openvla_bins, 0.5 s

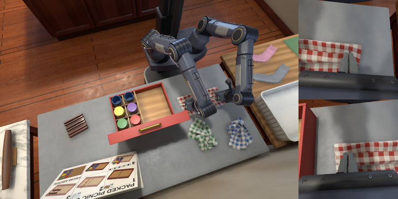R 244 5 941, -15 -19 97, 95 -29 10, 2. L 430 -46 961, -16 -19 97, 95 -29 10, 2. Base. Camera 1730, -2 -38 -93

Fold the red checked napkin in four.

134 152 135 131 126 129 0 135 152 134 131 127 128 0 128 128 128
